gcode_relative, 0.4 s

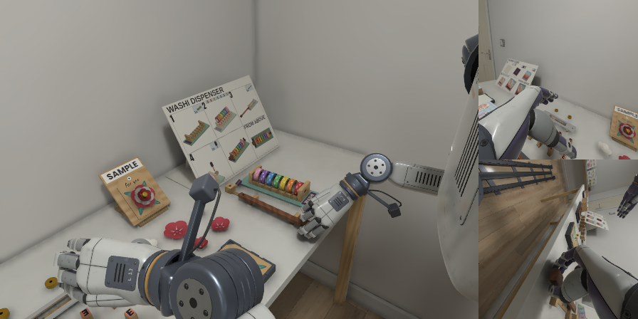R 346 -253 22, 58 -16 -80, 26 97 0, 26, tips 15 25 125, 24 66 126, 6 66 125, -10 40 66, -21 39 60. L 540 170 254, 61 -50 -61, -77 -57 -30, 96, tips 15 12 123, 21 -106 124, 4 -106 125, -13 -107 122, -28 -104 102. Base. Camera 221 396 597, 39 -78 -50, -90 -43 -3

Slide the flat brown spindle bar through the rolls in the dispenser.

T1 G91 G1 X0.0 Y0.0 Z0.0 A0.0 B0.0 C0.0 S8.6
T1 M100 (thumb) 1.8 19.2 -6.5
T1 M100 (index) -1.7 -8.6 -3.5
T1 M100 (middle) 0.1 -7.6 -3.5
T1 M100 (ring) 0.0 0.0 -3.4
T1 M100 (little) -0.3 -0.1 -1.2
